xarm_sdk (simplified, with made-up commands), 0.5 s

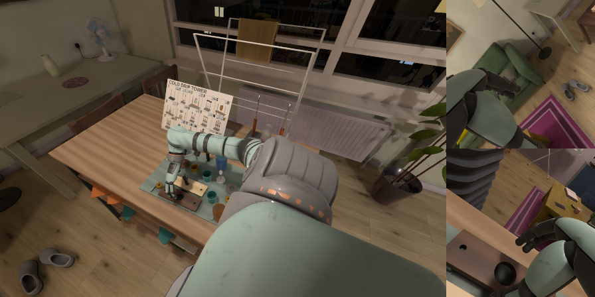R 353 -338 73, -24 1 -97, 4 100 0, 62, tips 13 2 104, 20 76 105, 6 77 106. L 462 319 527, 0 0 -100, -100 0 0, 81, tips 13 10 103, 18 -89 104, 3 -90 105. Base. Head -63 46. Camera 32 -72 698, 31 -62 -72, -89 -46 1
right.set_servo_cartesian([353.4, -338.1, 73.3, 179.9, -13.8, 178.0])
right.set_gripper_position(657)
right.move_thumb(12.9, 1.7, 104.4)
right.move_index(20.3, 76.4, 105.4)
right.move_middle(5.7, 76.8, 105.6)
left.set_servo_cartesian([461.7, 318.7, 526.9, -179.9, 0.1, -89.9])
left.set_gripper_position(850)
left.move_thumb(12.7, 10.3, 103.3)
left.move_index(17.8, -89.0, 104.3)
left.move_middle(3.4, -89.5, 105.2)
base.move(0.0, 0.0, 0.0)
head.move(-62.9, 45.8)

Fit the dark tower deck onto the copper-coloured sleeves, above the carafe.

right.set_servo_cartesian([359.1, -324.6, 60.4, 179.8, -14.1, 182.4])
right.move_thumb(12.9, 1.4, 104.3)
right.move_index(20.3, 76.7, 105.4)
right.move_middle(5.7, 77.0, 105.6)
left.set_servo_cartesian([461.2, 319.0, 526.9, -179.9, 0.0, -89.9])
base.move(0.0, -0.1, 0.0)
head.move(-62.8, 45.8)
